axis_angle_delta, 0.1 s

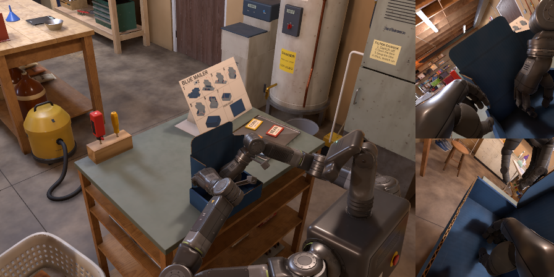R 538 -28 877, 4 0 -100, 24 97 1, 22, tips 17 45 118, 20 85 125, 4 80 124, -13 87 122, -28 88 109. L 527 102 989, 40 -20 -89, -86 24 -44, 24, tips 15 -30 123, 21 -68 125, 4 -70 125, -13 -68 122, -28 -71 109. Base. Camera -187 827 1874, 59 -59 -55, -70 -71 2

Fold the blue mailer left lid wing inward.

right position: -0.3 -0.6 -0.8; rotation: -0.95 0.21 -0.23 2.1; gripper: 4.5; thumb: -0.3 -3.1 0.7; index: 0.1 -0.6 0.0; middle: 0.0 0.0 0.1; ring: 0.0 -0.7 0.0; little: 0.0 -0.6 0.0
left position: -3.5 1.7 0.3; rotation: 0.00 0.98 -0.20 7.6; gripper: 0.0; thumb: 0.4 -3.4 -1.5; index: -0.1 2.0 -0.7; middle: 0.0 1.2 -0.4; ring: 0.0 0.2 0.0; little: 0.0 0.1 0.0
base: 0.0 0.0 0.0
